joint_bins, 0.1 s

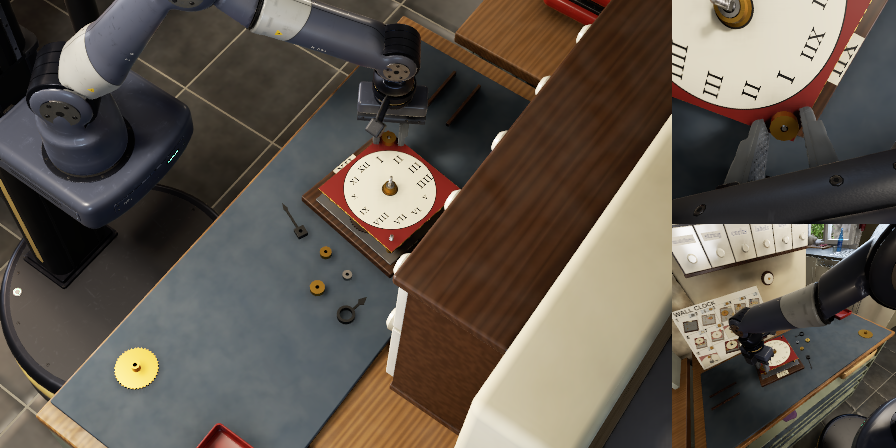R joints -33 44 68 0 67 91, 508 289 82, 0 1 -100, -85 -52 -1, 31. Torso joints 504. Base. Camera 991 -561 1478, -28 41 -87, 81 59 1

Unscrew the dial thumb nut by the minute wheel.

128 128 128 128 128 133 41 128 128 128 128
